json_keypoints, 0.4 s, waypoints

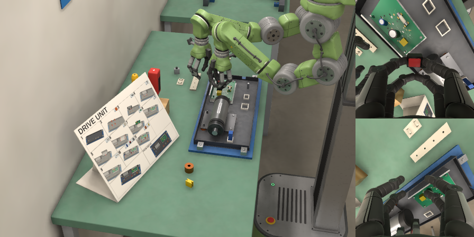R 528 -36 120, 0 0 -100, -63 -78 0, 41, tips 19 -28 147, 18 29 147, -18 29 146, -18 -29 146. L 440 62 133, 6 -5 -100, -73 68 -8, 25, tips 18 20 146, 18 -21 146, -18 -4 140, -18 5 140. Base. Camera 247 1752 1246, 17 -78 -61, -98 -20 -2
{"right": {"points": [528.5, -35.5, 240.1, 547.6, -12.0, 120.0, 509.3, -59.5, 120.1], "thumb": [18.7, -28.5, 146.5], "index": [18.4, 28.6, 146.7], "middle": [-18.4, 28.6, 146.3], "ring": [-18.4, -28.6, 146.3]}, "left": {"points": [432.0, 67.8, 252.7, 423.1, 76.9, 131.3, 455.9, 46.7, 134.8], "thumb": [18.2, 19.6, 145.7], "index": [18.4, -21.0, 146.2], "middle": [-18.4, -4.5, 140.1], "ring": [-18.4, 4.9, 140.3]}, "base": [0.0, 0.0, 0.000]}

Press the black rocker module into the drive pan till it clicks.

{"right": {"points": [528.3, -35.4, 240.2, 547.4, -12.0, 120.2, 509.2, -59.4, 120.3], "thumb": [18.7, -29.1, 146.5], "index": [18.4, 28.3, 146.6], "middle": [-18.4, 27.9, 146.3], "ring": [-18.4, -27.9, 146.4]}, "left": {"points": [366.1, 43.1, 218.6, 363.1, 53.1, 98.1, 371.2, 24.3, 99.3], "thumb": [18.2, -15.9, 125.9], "index": [18.4, 28.1, 113.2], "middle": [-18.4, 25.0, 119.6], "ring": [-18.4, -25.3, 118.9]}}
